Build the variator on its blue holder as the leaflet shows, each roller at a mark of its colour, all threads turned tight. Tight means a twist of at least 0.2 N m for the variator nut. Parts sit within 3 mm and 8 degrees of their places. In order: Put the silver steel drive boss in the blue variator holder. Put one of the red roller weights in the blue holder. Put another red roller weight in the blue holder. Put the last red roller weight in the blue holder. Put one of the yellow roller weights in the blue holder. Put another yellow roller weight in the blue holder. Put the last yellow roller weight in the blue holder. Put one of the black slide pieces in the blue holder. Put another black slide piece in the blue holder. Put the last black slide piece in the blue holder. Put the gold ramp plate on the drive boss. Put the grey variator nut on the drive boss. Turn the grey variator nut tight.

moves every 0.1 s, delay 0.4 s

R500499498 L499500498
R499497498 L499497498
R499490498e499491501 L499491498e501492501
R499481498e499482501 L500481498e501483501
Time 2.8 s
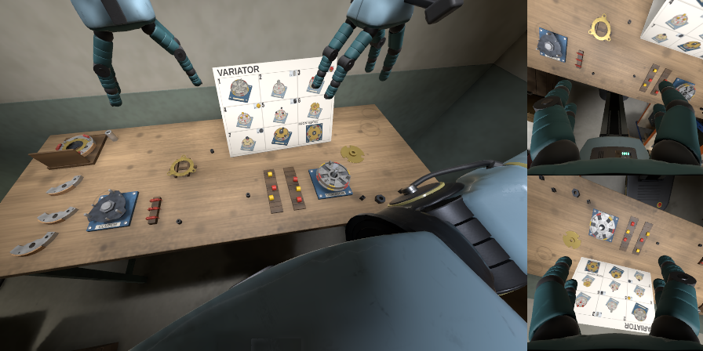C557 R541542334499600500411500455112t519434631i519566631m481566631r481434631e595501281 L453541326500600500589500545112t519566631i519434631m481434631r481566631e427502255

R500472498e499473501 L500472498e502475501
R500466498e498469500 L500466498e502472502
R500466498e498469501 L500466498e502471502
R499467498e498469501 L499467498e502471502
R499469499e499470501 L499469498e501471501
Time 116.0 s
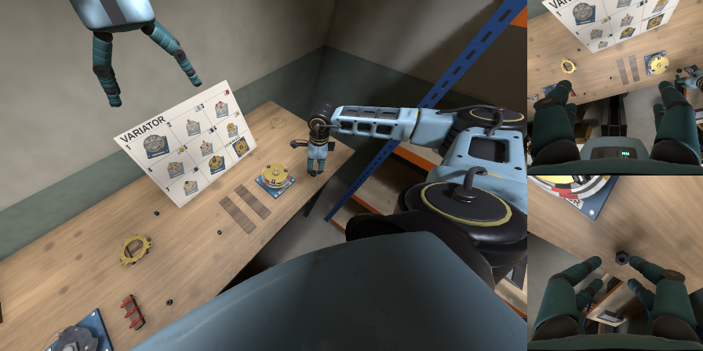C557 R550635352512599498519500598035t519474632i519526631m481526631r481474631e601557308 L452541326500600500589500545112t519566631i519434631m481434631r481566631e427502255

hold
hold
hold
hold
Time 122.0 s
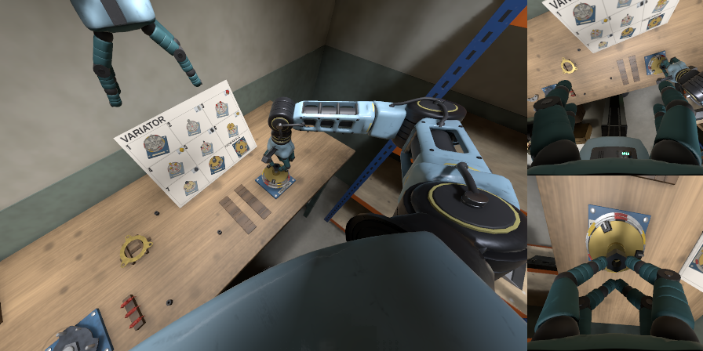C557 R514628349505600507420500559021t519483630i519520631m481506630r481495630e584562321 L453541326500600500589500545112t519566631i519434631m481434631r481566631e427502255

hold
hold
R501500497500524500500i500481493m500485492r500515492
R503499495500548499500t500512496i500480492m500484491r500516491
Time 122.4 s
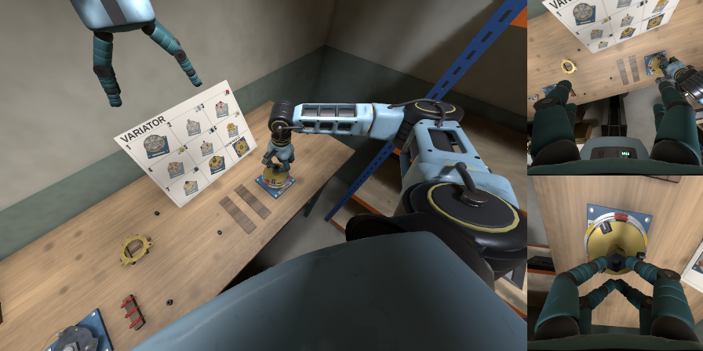C557 R514630349505600507420500559021t519483630i519520631m481506630r481495630e583562321 L453541326500600500589500545112t519566631i519434631m481434631r481566631e427502255

R503499492500569499500
R503499490500578499500m500483491
R501500488500581500500
R499500488501582500500
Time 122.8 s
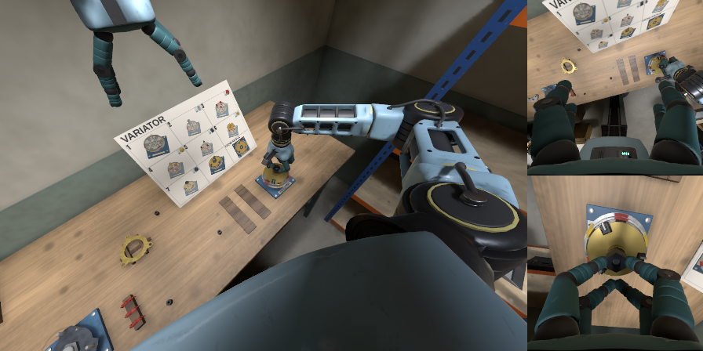C557 R515630349505600507422500562020t519483631i519520631m481506630r481495630e583563321 L453541326500600500589500545112t519566631i519434631m481434631r481566631e427502255

R497500488501582500500e499502500
R495499488501583499500
R492500490500583499500
R491500491500583500500
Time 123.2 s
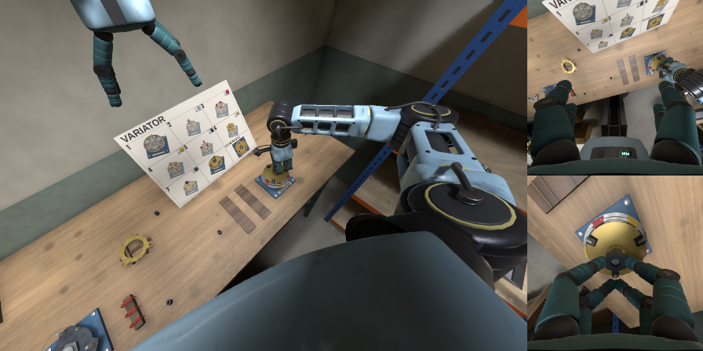C557 R516630347508600501485500599020t518482631i519519630m481506630r481495630e583564322 L453541326500600500589500545112t519566631i519434631m481434631r481566631e427502255

R489500493500583500500
R488500495501583500500
R488500498501582499500
R488500500500582499500
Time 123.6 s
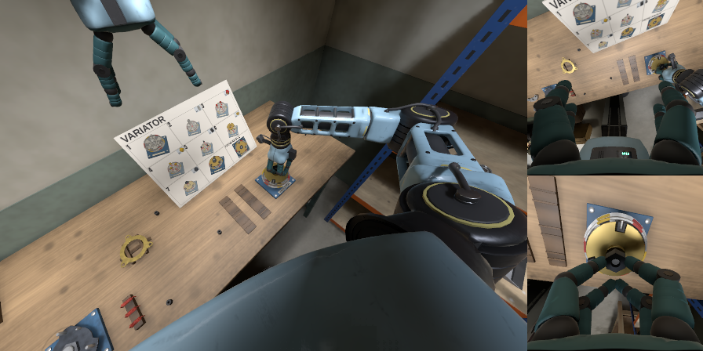C557 R515630343506600494566500575020t518483631i519519630m481506630r481495630e583565321 L453541326500600500589500545112t519566631i519434631m481434631r481566631e427502255

R488500503500582500500
R489500505500583500500
R491500507501583500500
R493500508501583500500e499502500
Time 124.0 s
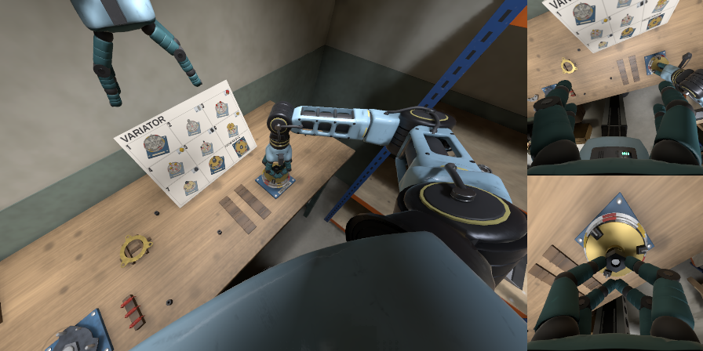C557 R511631342500600492600500498020t518483631i519519630m481506630r481495630e583567321 L453541326500600500589500545112t519566631i519434631m481434631r481566631e427502255

R495500509501583500500
R498499510500582500500
R500499510500582500500
R503499510500582500500
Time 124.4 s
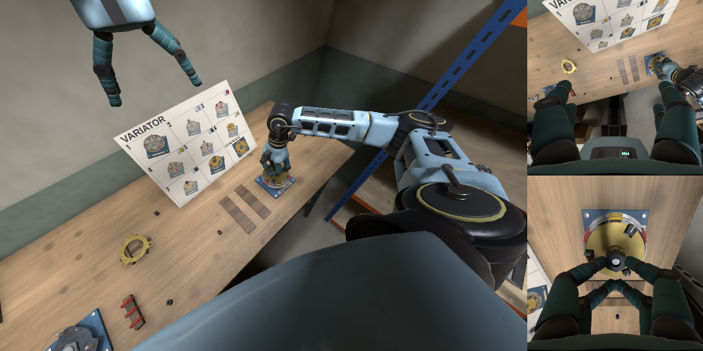C557 R508631343494600495563500422020t518483631i519519630m481506630r481495630e583568320 L453541326500600500589500545112t519566631i519434631m481434631r481566631e427502255

R505500508501583500500
R507500507501583500500
R508499505501583500500
R509499503501579500500
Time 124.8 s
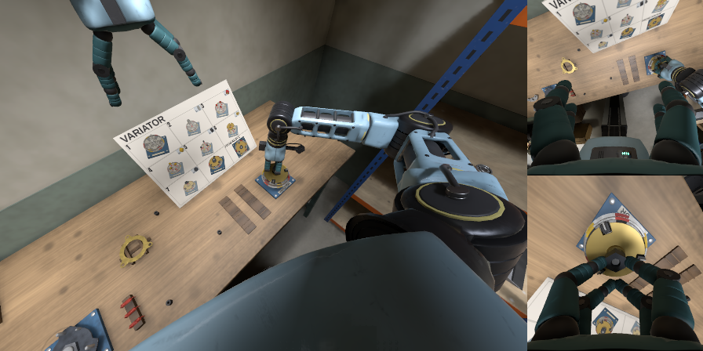C557 R507631347492600501481500402020t519483631i519519630m481506630r481495630e583569320 L453541326500600500589500545112t519566631i519434631m481434631r481566631e427501255

R507499502501559500500
hold
hold
R499499499500506500500
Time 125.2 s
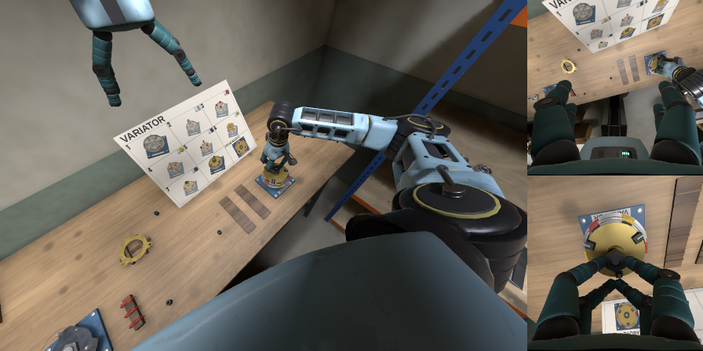C557 R509631350496600507413500451020t519483631i519519630m481506630r481495630e583571319 L452541326500600500589500545112t519566631i519434631m481434631r481566631e427501255

hold
hold
hold
R499499499
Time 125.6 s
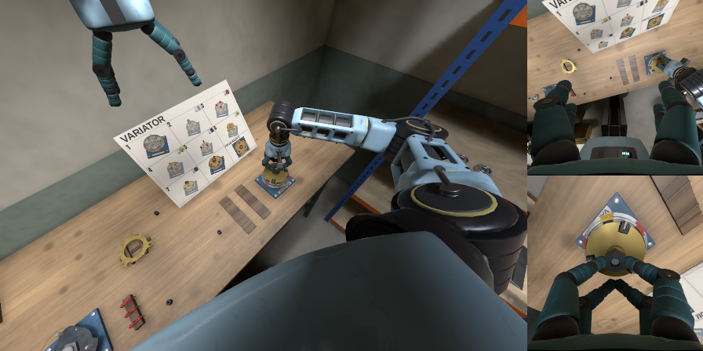C557 R511631351500600508400500499020t519482631i519519630m481506630r481495630e583572319 L452541326500600500589500545112t519566631i519434631m481434631r481566631e427502255

hold
Rt500514494i500482493
hold
Rt500512496i500485495m500486493r500514493
R499499499500498500500t500505498i500494498m500494497r500506497
R498499499500497500500t500499500i500501500m500501500r500499500
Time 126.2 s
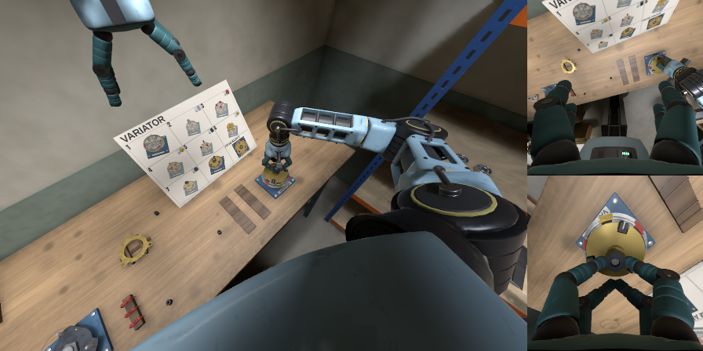C557 R511631350500600508400500501020t519482631i519519630m481506630r481495630e583572319 L452541326500600500589500545112t519566631i519434631m481434631r481566631e427502255

R498499500500496500500t500497500i500503500m500504500r500496500
Rt500496500i500505500m500505500r500495500
R498500499501495500500t500491500i500510500m500517500r500483500
R498500499501490500500t500491500i500506501m500516501r500484501
R496500497500472500500t500497500i500501501
R493499496500451500500t500502500i500498500
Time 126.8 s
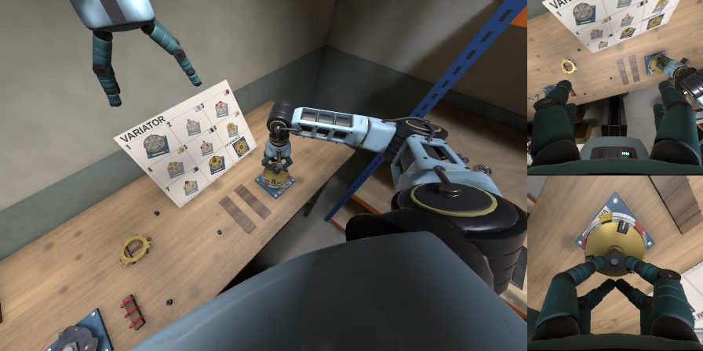C557 R511631351500600508400500498025t519479631i519521630m481508630r481492630e583572319 L452541326500600500589500545112t519566631i519434631m481434631r481566631e427502255

R491499494500434500500i500498500r500497500
R490499493500425500500
R492499491500422500500t500501500
R493499489500420500500
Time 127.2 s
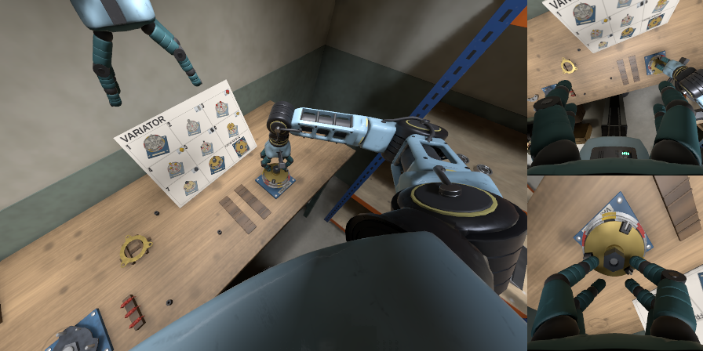C557 R510631350499600508402500483038t519472631i519526631m481523631r481477631e583572319 L453541326500600500589500545112t519566631i519434631m481434631r481566631e427502255

R496499488499420500500
R497499487499420500500
R500499487499420500500
R502499487500419501500
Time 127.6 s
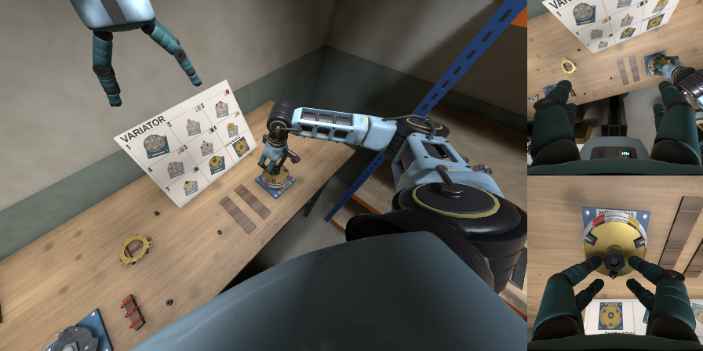C557 R508631349494600505441500419034t519475631i519525631m481524631r481475631e583571319 L453541326500600500589500545112t519566631i519434631m481434631r481566631e427502255

R505499489500419501500e501493502
R507499489500419501500
R509499491499419500500
R510499493499420500500
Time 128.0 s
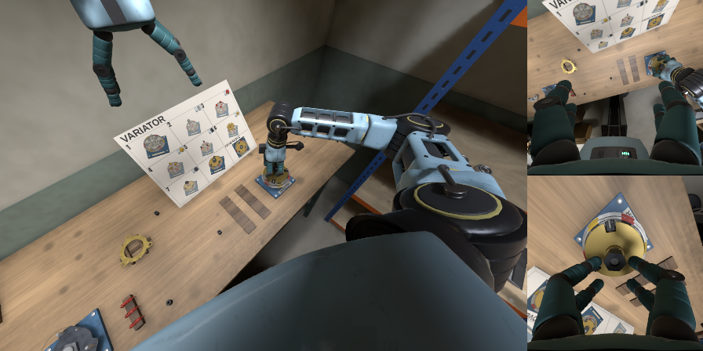C557 R507631345493600498522499402034t519475631i519525631m481525631r481475631e583570320 L453541326500600500589500545112t519566631i519434631m481434631r481566631e427502255

R511499496499420500500
R511499498500420500500
R511499501500419500500
R510499503500419500500
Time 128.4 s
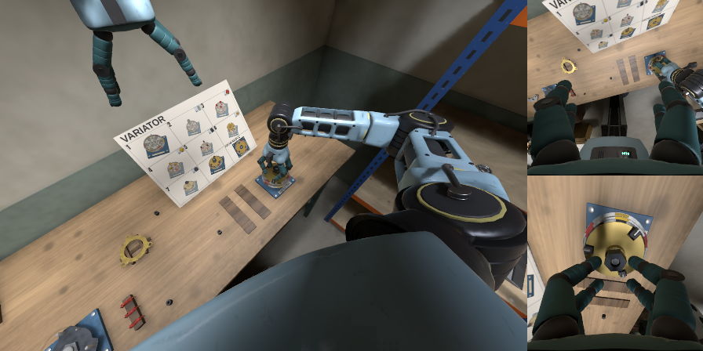C557 R509631342496600493588500452034t519475631i519525631m481525631r481475631e583568320 L453541326500600500589500545112t519566631i519434631m481434631r481566631e427502255

R509499505499419500500
R508499507499419500500
R506499509499420500500
R504500509500420500500e500493502
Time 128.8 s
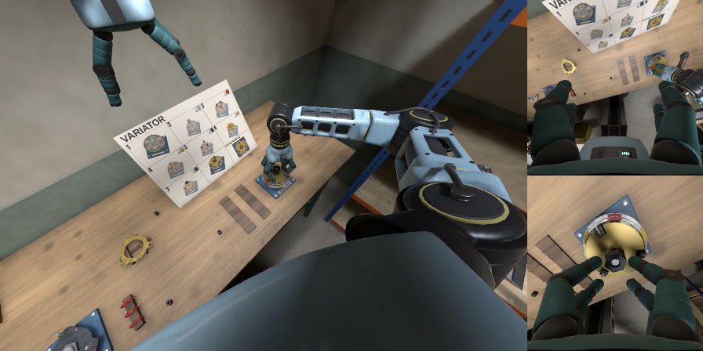C557 R513631342504600493590500544034t519475631i519525631m481525631r481475631e583567321 L453541326500600500589500545112t519566631i519434631m481434631r481566631e427502255

R501500510500420500500
R499499510500421500500t500504500i500496500m500497500r500503500
R498499508500437500500t500505500i500495500m500495500r500505500
R498499504500458500500t500505500i500495500
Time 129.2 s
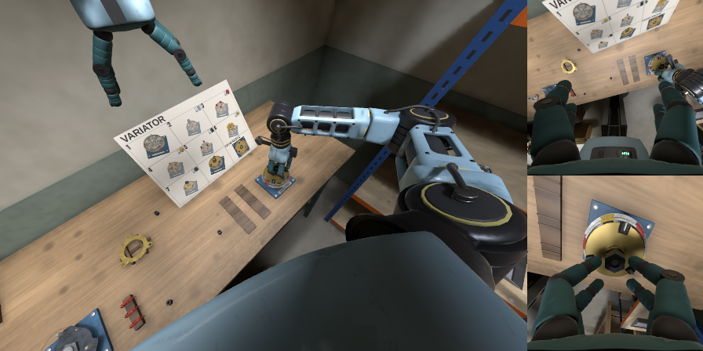C557 R516631345508600497526500596034t519475631i519525631m481525631r481475631e583565321 L453541326500600500589500545112t519566631i519434631m481434631r481566631e427502255

R499499502500480500500t500505500i500495500m500495500r500505500
R500499499500496500500t500501500i500498500m500498500r500502500
R501499496500520500500t500504499i500495499m500495499r500505499
R502499492500545500500t500508497i500488496m500489496r500511496
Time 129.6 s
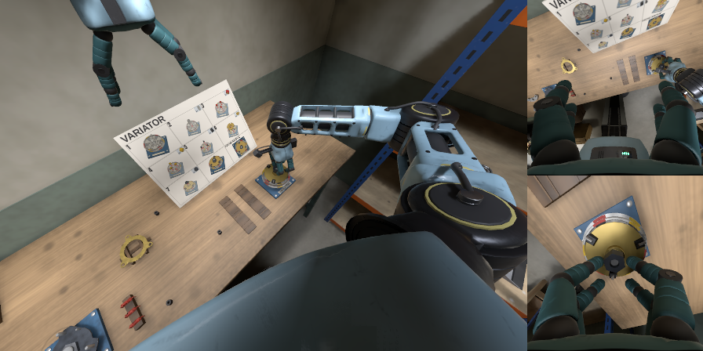C557 R515631348508600503461500592027t519478631i519522631m481522631r481478631e583564321 L453541326500600500589500545112t519566631i519434631m481434631r481566631e427501255

R501499489500565500500t500513495i500481492m500482493r500518493
R499499487501576499500
R497499487501581499500t500514495i500480492m500489495r500511495
R495499487501583499500m500494497r500506497
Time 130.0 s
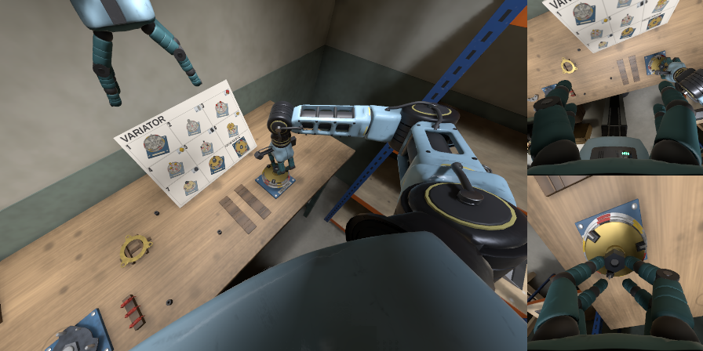C557 R516631348508600503466500594022t519480631i519519631m481516630r481484630e583564321 L453541326500600500589500545112t519566631i519434631m481434631r481566631e427502255

R492499489500583500500e499502500
R490499490500583500500
R489499493500583500500
R488499495501584500500
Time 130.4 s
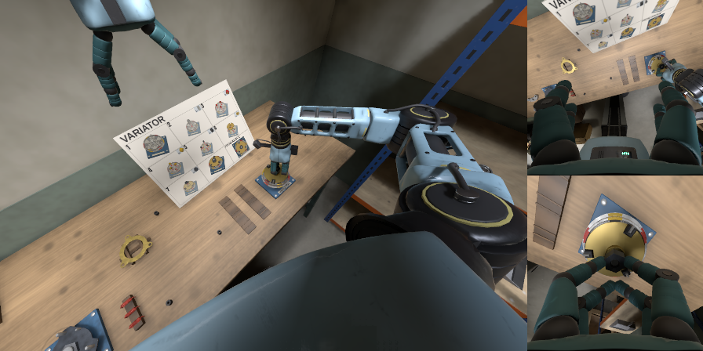C557 R515631344508600497536500593020t518482630i519518631m481506626r481494626e583565321 L453541326500600500589500545112t519566631i519434631m481434631r481566631e427501255

R487499498501584500500t500512496i500481493m500495498r500505498
R487499500501584500500
R488499503501583500500
R489499505500583500500t500510497i500482493m500496499r500504499
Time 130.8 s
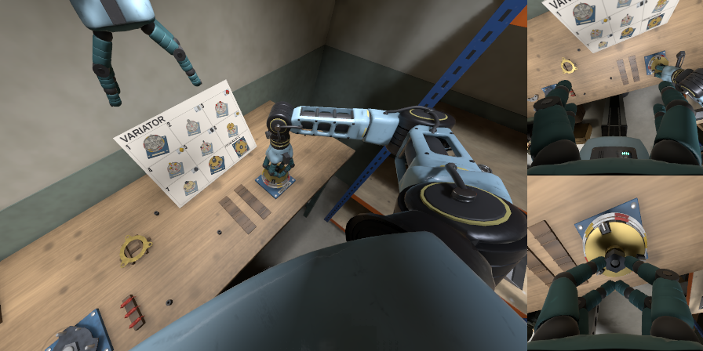C557 R512631342502600491598500522020t518482630i519519631m481506626r481494626e583567321 L453541326500600500589500545112t519566631i519434631m481434631r481566631e427501255

R491499507500583500500m500497499r500503499
R492499509501583500500t500509497i500483494
R495499510501583500500i500484494m500498499r500502499
R497499510501583500500t500508498i500485495m500499500r500501500
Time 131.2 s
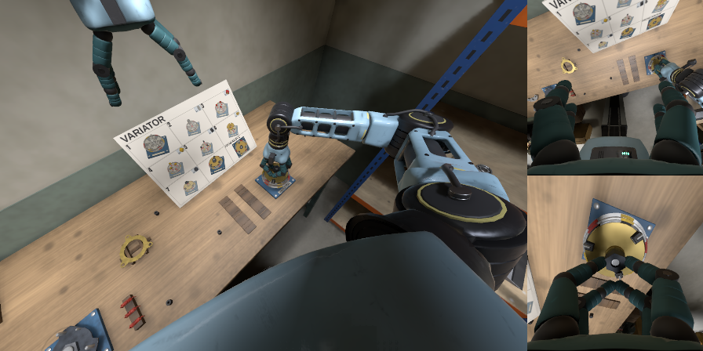C557 R509631342496600493585500447020t518482630i519519631m481506627r481494627e583568320 L453541326500600500589500545112t519566631i519434631m481434631r481566631e427502255

R500499510501584500500i500486495e499502500
R502499510501584500500m500500499r500499500
R505499509501584500500t500507498i500488496m500501500
R507499508501583500500i500489496m500502500r500498500
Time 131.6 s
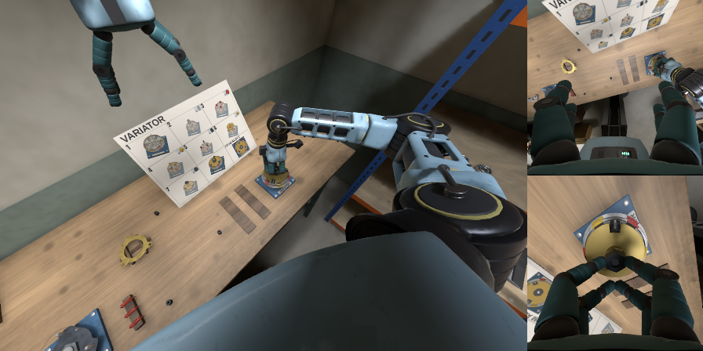C557 R507631346492600499503500400021t518482631i519519631m481507627r481493627e583570319 L453541326500600500589500545112t519566631i519434631m481434631r481566631e427502255

R509500506501583500500t500507498m500502501
R510500504501582500500i500488496m500500501r500500501
R508500502501564500500t500509497i500487495m500498499r500502499
R505499500500540500500r500503499
